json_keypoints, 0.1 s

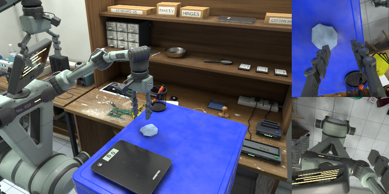R 333 -24 559, 0 0 -100, 0 -100 0, 116. L 660 113 351, 1 5 -100, -100 9 0, 46. Camera 1027 -558 838, -41 78 -48, 89 46 0
{"right": {"points": [332.6, -24.2, 679.0, 332.9, 44.0, 559.1, 332.7, -92.0, 558.9]}, "left": {"points": [658.5, 107.4, 471.0, 626.8, 115.8, 351.0, 692.3, 110.0, 351.3]}}

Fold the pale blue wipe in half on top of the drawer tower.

{"right": {"points": [332.6, -24.4, 679.1, 332.8, 43.8, 559.1, 332.6, -92.2, 559.0]}, "left": {"points": [658.9, 112.0, 460.1, 626.4, 114.2, 340.1, 692.0, 110.5, 340.2]}}
